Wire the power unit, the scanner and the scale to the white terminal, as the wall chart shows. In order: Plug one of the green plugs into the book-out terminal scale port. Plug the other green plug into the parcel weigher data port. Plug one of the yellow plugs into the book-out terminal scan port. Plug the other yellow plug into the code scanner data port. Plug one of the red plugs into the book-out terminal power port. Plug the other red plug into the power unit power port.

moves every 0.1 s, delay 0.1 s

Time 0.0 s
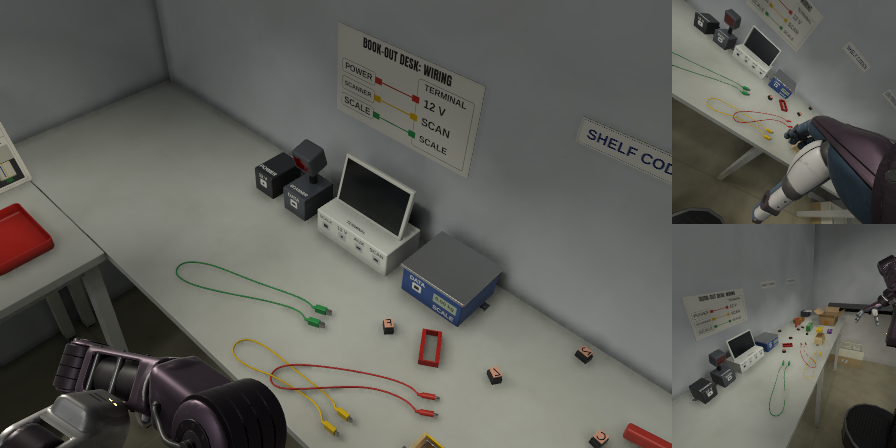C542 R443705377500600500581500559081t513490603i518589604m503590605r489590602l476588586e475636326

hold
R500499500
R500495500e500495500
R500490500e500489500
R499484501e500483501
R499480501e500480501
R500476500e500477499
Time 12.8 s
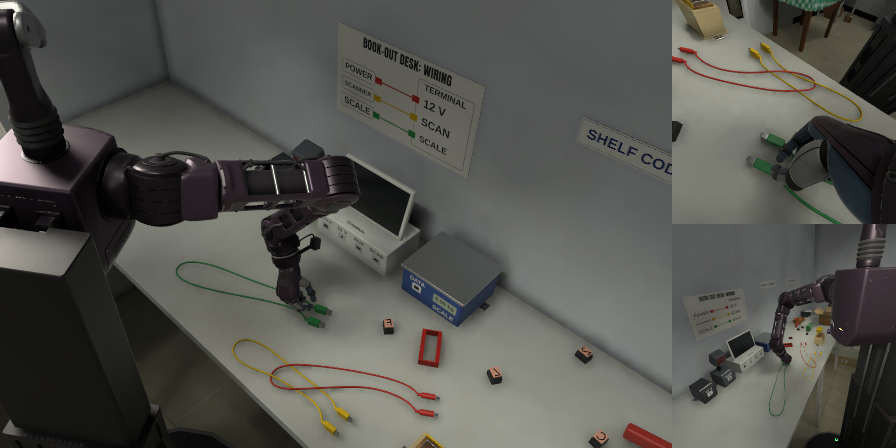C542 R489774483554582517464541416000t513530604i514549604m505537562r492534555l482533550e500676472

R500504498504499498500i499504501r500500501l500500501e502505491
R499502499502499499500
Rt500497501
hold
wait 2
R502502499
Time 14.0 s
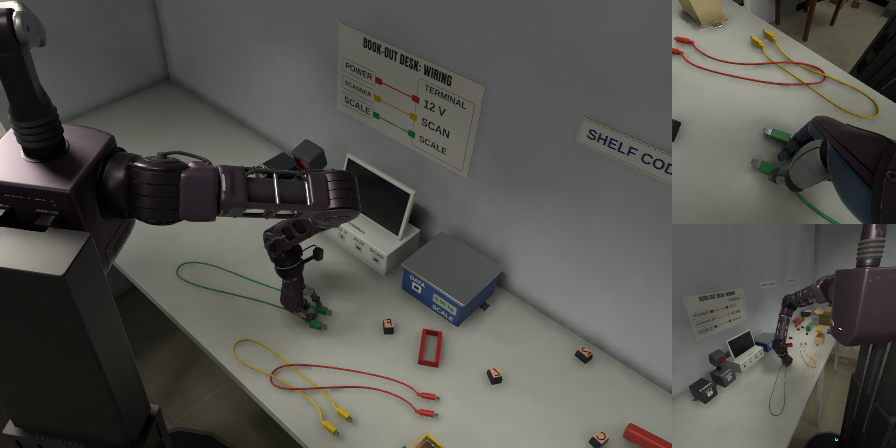C542 R492778482556580521465546418006t513526605i513552605m505537563r492534556l482533550e501680466

R500502503502500499500
R502502505t500502499
R503501507
R503501508499500501500t499502499
R503501508495500502500t499502500
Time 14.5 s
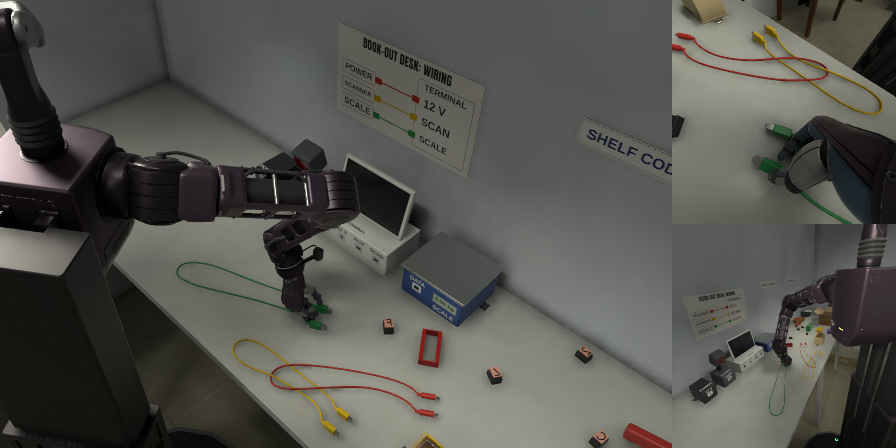C542 R493778484557579523466548419006t513525604i513552605m505537563r492534556l482533550e501681466

R502501507491500504500t499503500
R502501507487500505500t500505499i501496499m500500499l500500499
R502501507486500506500t501510497i501490497m500500497r500500498l501500498
R501501506487500505500t502513496i502488496
R500501505489500505500t501510497i501490497m500500497r500500497l501500498e490504517
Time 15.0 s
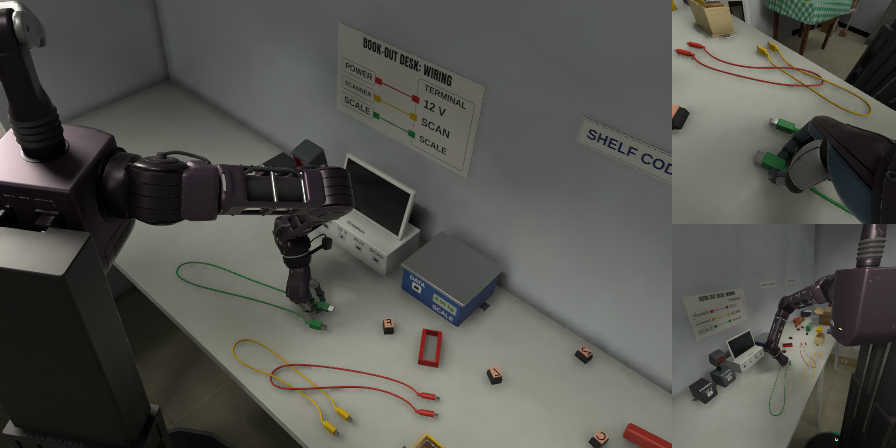C542 R494779486550586508463530412006t513526604i513551605m505537561r492534555l482533549e498682471

R500501504489500504500m500500497l501500498
R501501504489500504500r500500498
R501501503487500505500i501491497m500500497r500500498l500500498
R501501503486500506500t500509498i501492498r500500498l500500498
R500503502491500504500t501508498m500500497r500500498
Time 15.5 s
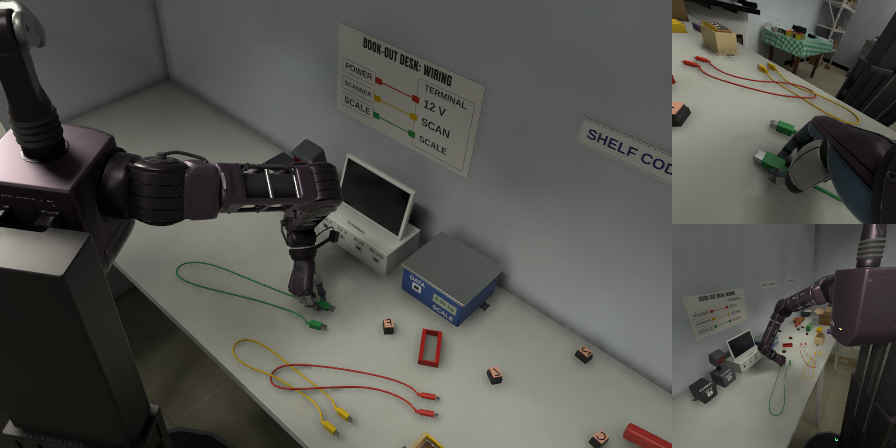C542 R494779488542590489461507408006t513526604i513551605m505537557r492533552l483533546e493685479

R499504501r500500498l500500498e493505507
Rt501507498i501494498m500500498
R499503500500499499500t500505499i501496499r500501499l500501499
Rt499504499i500497499m500500501l500501500
Rm500500502r499502501l500501501
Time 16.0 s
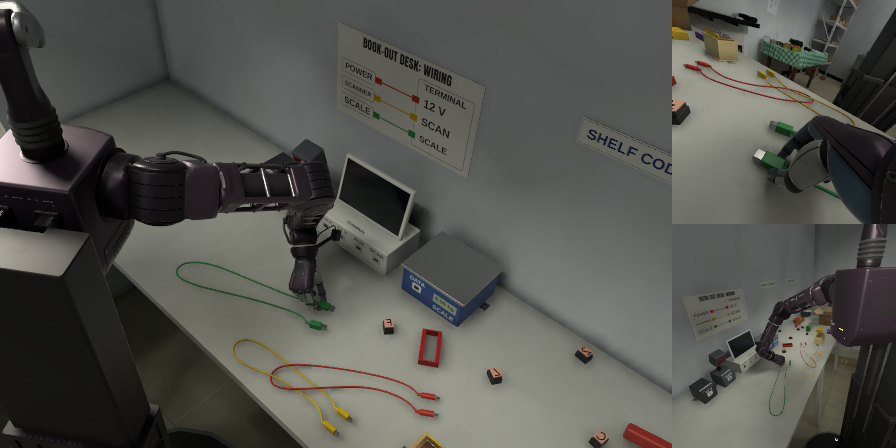C542 R494780488540590484461501408006t514526604i514551605m506537554r492534549l482534544e489687482

R500503499500500500500t498505499i500496499
Rt499507498i501494498r500501500
Rt499510497i501492497m500500499r500501499l500500499
R500500499m500500498r500501498
R500497499t499512497i501489497l500501498
Rt500516495i502486495m500500498r500500498
R499498500t501514496i502487496
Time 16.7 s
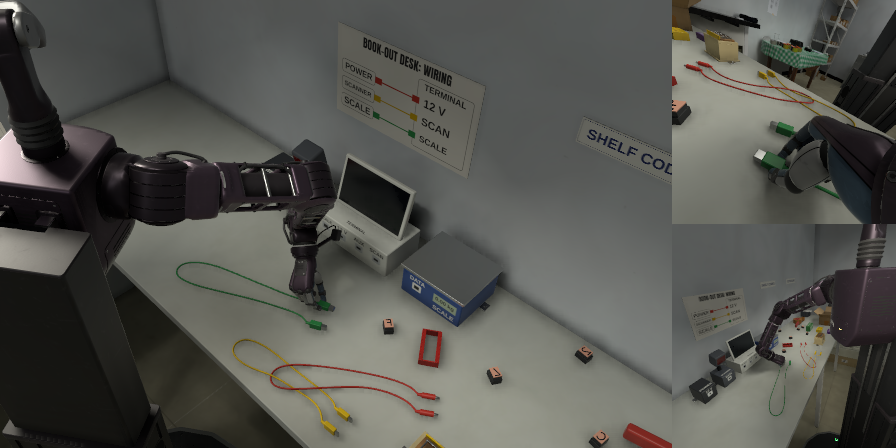C542 R495779488540590484461501408005t513526604i513551605m506537554r492536548l482535544e490687482

Rt501507498i501493498m500501498r500500499
Rt501504499i501496499m500501500
Rt501503499m500500502r500500502l500499501
Rt500504499m500499503r500499502l501499502
Rm500499503r500499502
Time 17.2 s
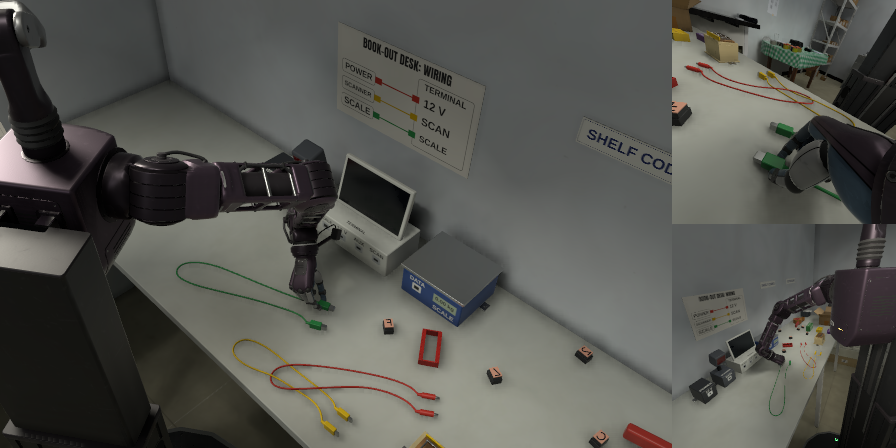C542 R494779488540590484461501408007t513526604i513552605m506538554r492536548l482535543e490687482

Ri500496499r500499502l501499502
hold
Ri500495499l500500501
Rt501507498i501493498r500500499
R499499499m500500499r500501499l500501499
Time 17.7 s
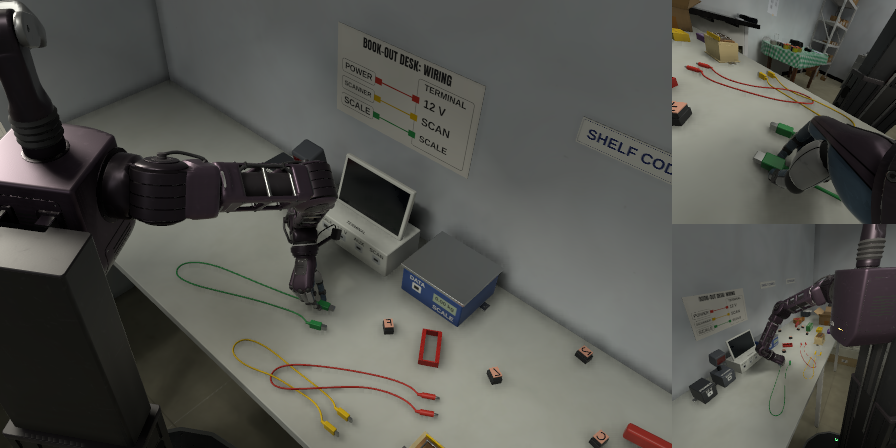C542 R494779488540590484461501408006t513525604i513552605m506537556r492535551l482533546e490687482

R499497499t501508498i501493498r500501498
R499495500m500500498
R499492500i501493498l500500499
R499489500e504489501
R498484502501499499500e505483504
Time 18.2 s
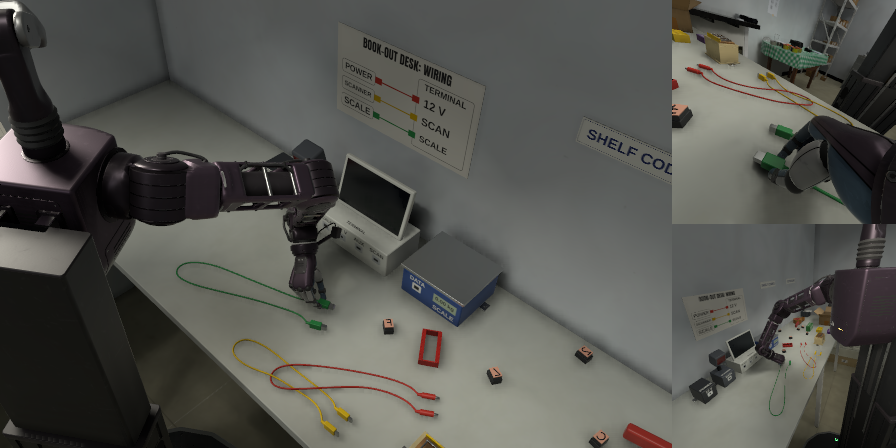C542 R494778488540590484462501408006t513526604i513551605m506537555r492535549l482534545e491685481

R497479506502496499500
R496474512504489497500
R495472518506482495500
R493475527508476494500
R491480534509473494500
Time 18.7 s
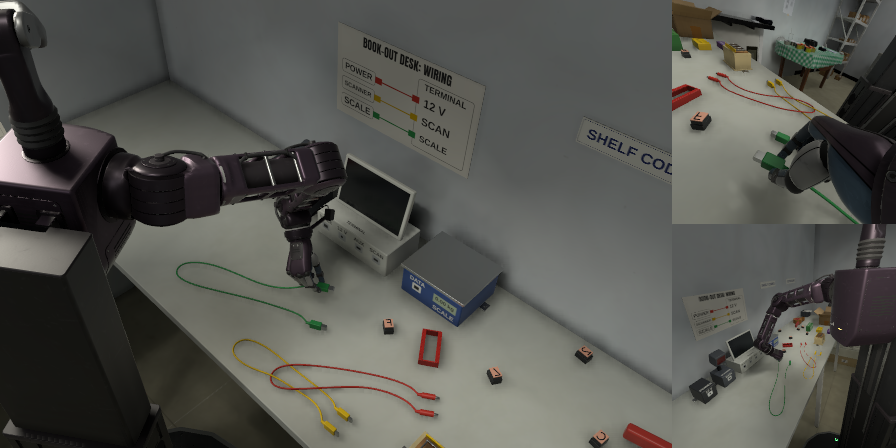C542 R494767493545589495475507403006t513526604i513551605m506537554r492535549l482534544e494675483

R490487539507471496500e486485523
R491493541503470497500e480489527
R492498542498469497500e476496527
R492502541494470497500t501508498i501492498m500501500r500500499e474502525
R492506540490471497500t501510497i502490497m500501499l500501499
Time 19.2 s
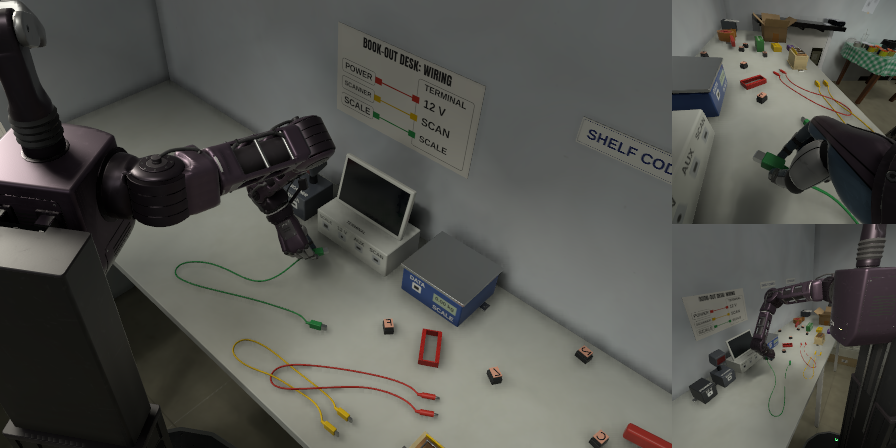C542 R490761514545585526527515405006t513526604i513551605m506537554r492535549l482534544e487669494

R492510539488473495500t501512497i502488496r500501499
R493514534489476494500t501513496i502487495
R494515527491481495500t501515495i502485494m500500499
R496514519494488496500t502516495i503484494r499500499
R497512512497494498500
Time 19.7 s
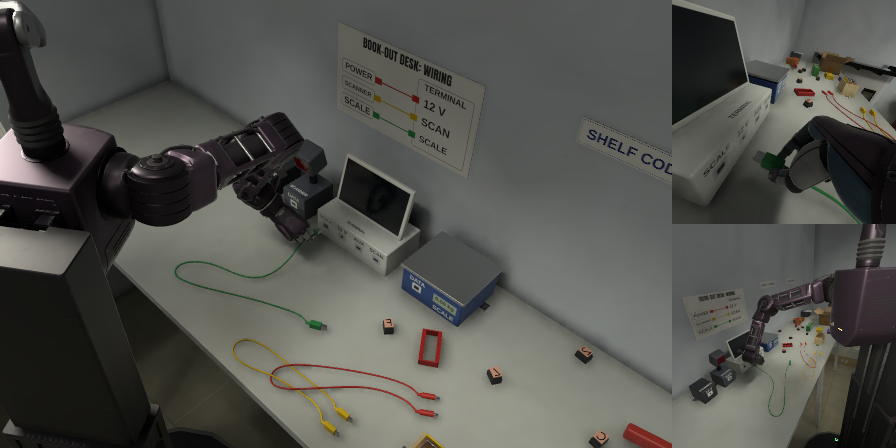C542 R487766533539588529566496425005t513526604i513551605m506538553r492536548l482535543e471676504

R497508506499498499500
R498505503t501511496i501489496
R499502501t501507498i500494498
Rm500500501
Rr500500501
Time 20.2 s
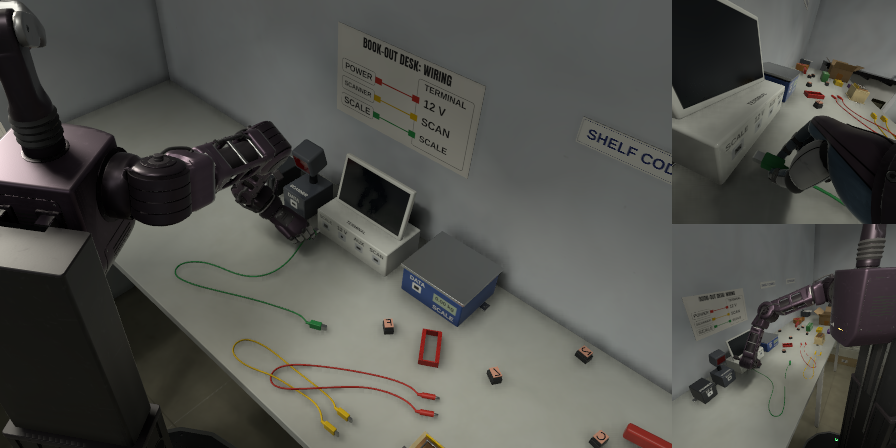C542 R486771537539588528569492429006t513526604i513551605m506538553r491536547l482535543e466682505

Ri501493498
hold
hold
R502500503501500501500t501509498i501491497
R506500506501500503500i501490497r500500499
R508500506500500504500m500500499
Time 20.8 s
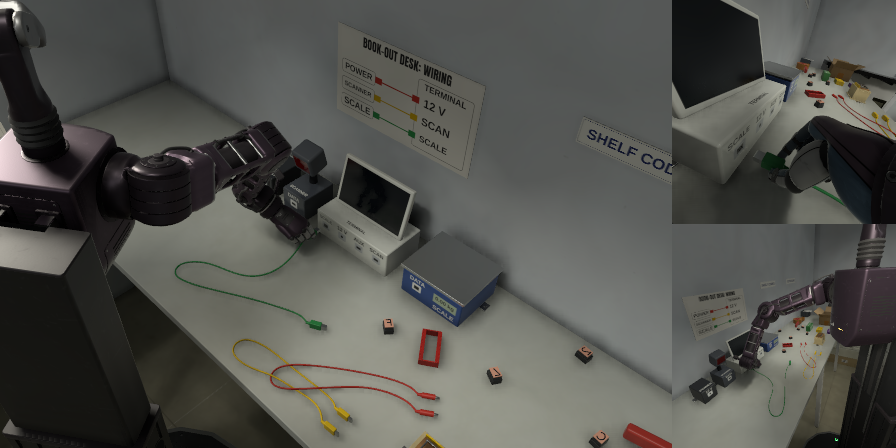C542 R487771538538588528570493429006t513526604i513551605m506538554r491536548l482535543e466682505

R507500505500500503500t502509497
R504500503500500502500i501491497
R502499502t501508498i501492498
hold
Rt500509497i501491497
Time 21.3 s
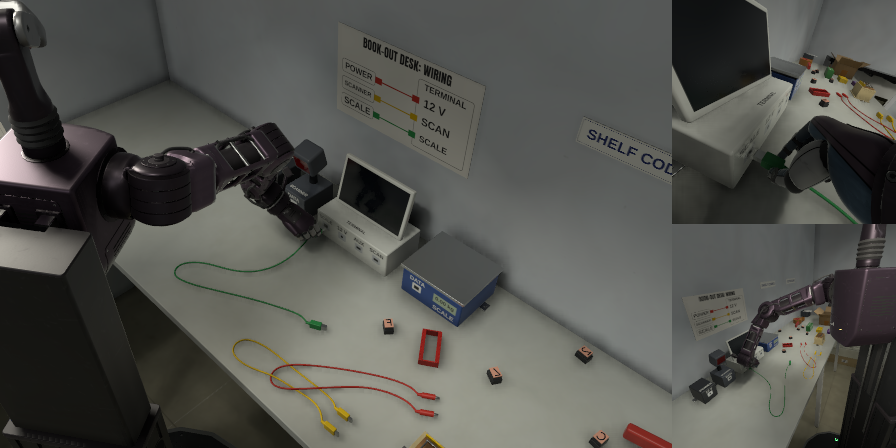C542 R490771540534590528570496428006t514526604i513551605m506538553r491536547l482535543e467682505

Rt500509498
Rt500508498i501492497
hold
hold
R500500500500498500500
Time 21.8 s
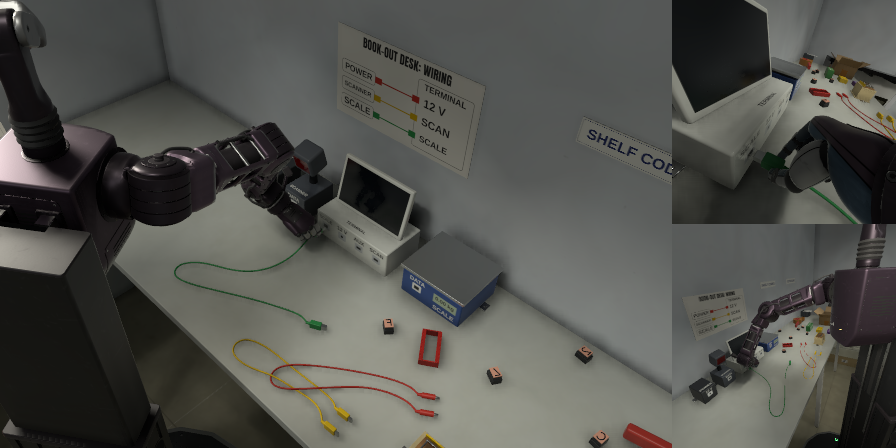C542 R490771540534590528570496428006t513526604i513551605m506538553r491536547l482535543e467682505

R501500501499496501500t501509498
R502500502499496501500
R501500502500498500500t501510497i501491497
R501500501t501509497
R500499501
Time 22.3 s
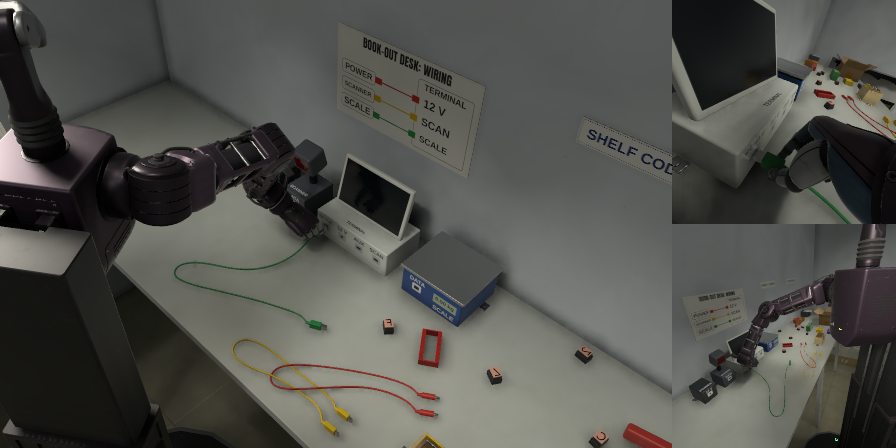C542 R491772541532590529573496432006t513526604i513551605m506538553r491536547l482535543e468682504

R501499501i501492498
R501499501i502491497
R501499501
hold
R500499501
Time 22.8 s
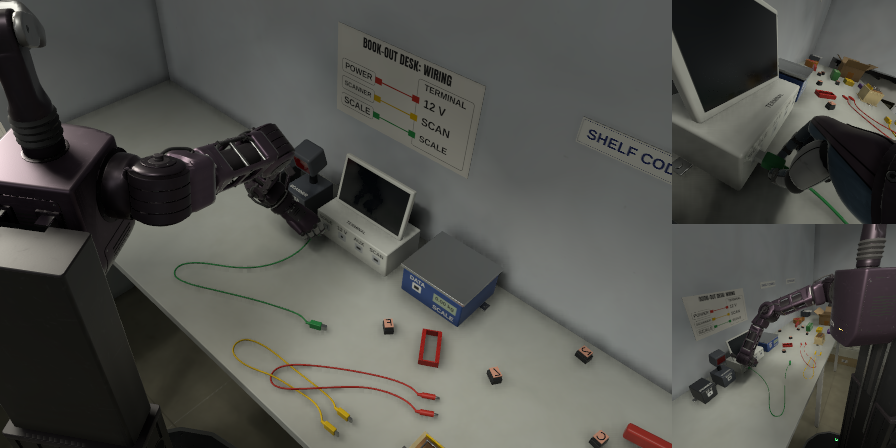C542 R492771541532590529573496432006t513526604i514551605m506538553r491536547l482535543e468682504

Rt502512496i502488496
Rt502514496i502485495
Rt502516495i502483494
Rt503518494i503481493
Rt503520492i504480491
